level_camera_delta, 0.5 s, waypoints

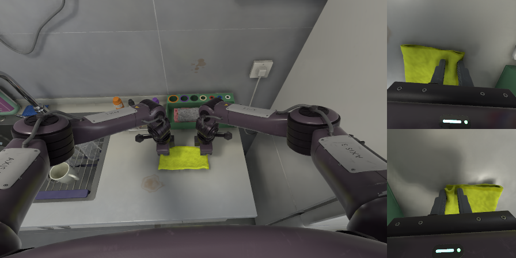R 48 749 389, 0 100 6, 5 6 -100, 22. L -123 749 390, 0 100 7, -6 -7 100, 24. Base. Camera 767, 0 83 56, 100 0 0

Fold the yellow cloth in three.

R500501497504500500500 L500501498502500500500 B500500500
